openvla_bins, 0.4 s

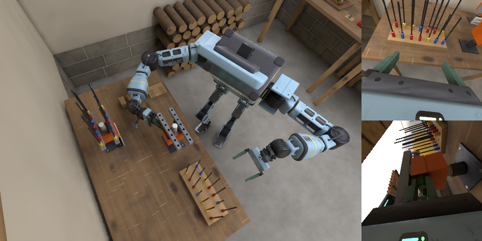R -96 36 1082, 82 53 -22, -6 47 88, 21. L 306 242 1008, -79 53 31, -39 -82 41, 110. Base. Camera 1876, 7 -46 -88

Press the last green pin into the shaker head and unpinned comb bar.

124 120 132 128 128 128 83 97 148 132 128 128 128 183 128 128 128
